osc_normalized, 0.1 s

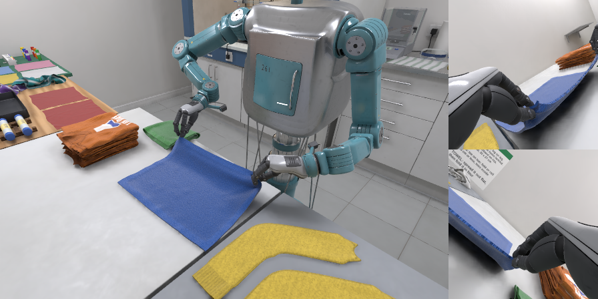R 437 -175 898, 56 11 -82, 81 15 57, 0, tips 16 39 125, 22 50 126, 4 50 125. L 431 190 898, 32 -56 -76, -75 35 -57, 0, tips 16 -36 126, 22 -50 126, 4 -47 125. Base. Camera 886 553 1364, -57 -62 -54, -74 68 0

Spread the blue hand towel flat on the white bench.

[-0.048, 0.000, -0.034, 0.002, 0.007, 0.001, 1.00, 0.000, 0.000, 0.000, 0.000, 0.000, 0.000, 0.000, 0.000, 0.000, -0.049, -0.003, -0.034, 0.004, 0.003, 0.001, 1.00, 0.000, 0.000, 0.000, 0.000, 0.000, 0.000, 0.000, 0.000, 0.000, 0.000, 0.000, 0.000]
